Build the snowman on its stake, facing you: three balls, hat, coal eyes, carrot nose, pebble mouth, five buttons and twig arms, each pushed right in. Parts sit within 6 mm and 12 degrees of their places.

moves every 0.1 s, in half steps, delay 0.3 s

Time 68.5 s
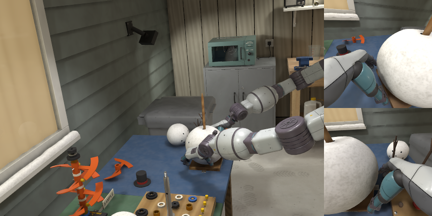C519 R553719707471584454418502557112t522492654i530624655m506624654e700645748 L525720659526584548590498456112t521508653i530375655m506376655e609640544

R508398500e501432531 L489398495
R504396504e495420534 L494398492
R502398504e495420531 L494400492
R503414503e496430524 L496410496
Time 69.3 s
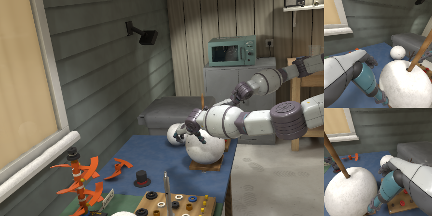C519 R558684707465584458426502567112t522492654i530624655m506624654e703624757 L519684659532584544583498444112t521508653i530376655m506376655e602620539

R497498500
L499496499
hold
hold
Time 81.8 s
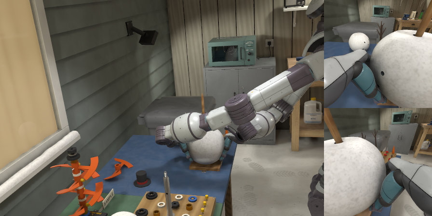C519 R559721681446584507515502599103t516496652i527621654m506618654e660685733 L517721684554584497499497400104t517504653i527378654m506382655e575635613

R490480502t512503501i505496501e478480509 L513486501t506493502i504508502m500502500
R490480502t513504502i505494501e479480508 L511486500t507494502i504507502
Rt514504502i506493502 Lt507495502i504507502m500501500
R492490503t515504502 Lt508496502
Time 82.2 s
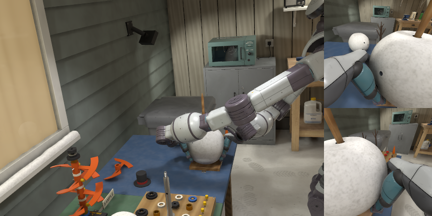C519 R558720681445584507515502599105t515495652i526622654m506618654e657683736 L517720684555584498500497400104t514504652i526377653m506382655e575634611

Rt516506502i507492502 Li504507502
Rt516506502i507491502
R489490503500498500500t516507502i507491502 L513500498501500501500t508492502i504510502m500501500
R489490512500490500500t516507502i507491502 L513500493501492501500t508491502
R489490520499478499500t516508502i507490502 L514500483501480501500t508490502
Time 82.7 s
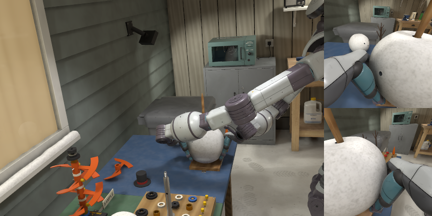C519 R559719681446584507515502599104t517495652i527621654m506618654e656682737 L517719684555583497499497400104t513504652i526376653m506383655e575634611

R487490529499468499500i508490502 L513500474501470501500t508491502i504510502m500501500
R484490532500464500500e502488582 L516500471501464501500t508494502i504509502
R481490532500462500500t515509502e502482585 L519500471501462501500t508496502i504508502
R480490530499460499500i507490501e502478585 L520500473501462501500t508497501m500499500
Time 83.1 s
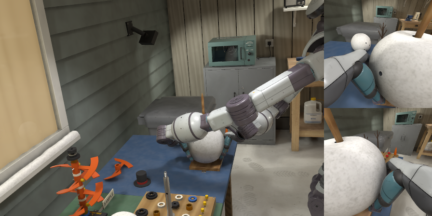C519 R559719683445584501505502600103t520495653i529620654m506618654e658682745 L517719682555583502509497400102t513502653i526377653m506384655e577633602

R477490528499460499500t514510502e505476582 L523500475503462503500t509498501i504507502
R475490526500460500500i506489501e504474578 L525500477503462503500
R474488525500460500500t514511502e504470575 L528500479501462501500
R471488522499460499500e503468572 L529500481501462501500t509498501i504506501
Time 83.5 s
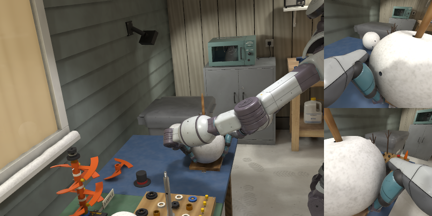C519 R559720689447584487479502598103t522495653i530619654m506618654e661679763 L518719677553583517536497407102t513503652i526377653m506384655e584631584

R469488521499460499500t514511502e502464568 L531500482501464501500t509498501m500499500
R469488518500458500500t514512502e500462564 L534500485501464501500i504505501
R468486516500460500500i505489502e497460558 L534500488500462503500t509499502
R469486512499460499500e494458553 L535498489499462501500
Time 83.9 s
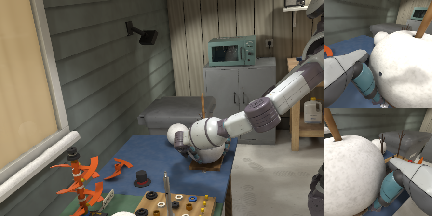C519 R556720694453584473453502588102t522496653i530619654m506618654e664674779 L521719671545583531560497420102t513503652i525378653m506384655e591627568

R468486508499460499500t513511502e490456548 L537498490500464500500
R468486505497460500500i504489501e487454543 L535498495501464501500
R470484502497466500500 L533498500500468503500t509493502i505507502m500501500
R474482498499472499500i503490501 L528496505500476503500t509491502i504509502m500502500e495450490
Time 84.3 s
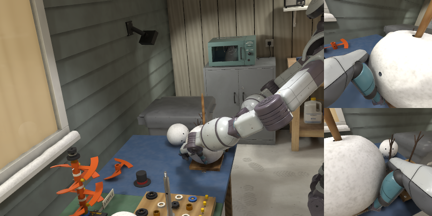C519 R553721699462584462431501572100t522498653i531618655m506618654e665667791 L524720667536584542579496439105t513506652i525377653m506383655e598620557

R483482492499484499500 L520494511501488501500t508490502
hold
Rt513510501 L509498514499502501500t508494502i505508502
Ri503491502 Lt509496502i505507502m500499500
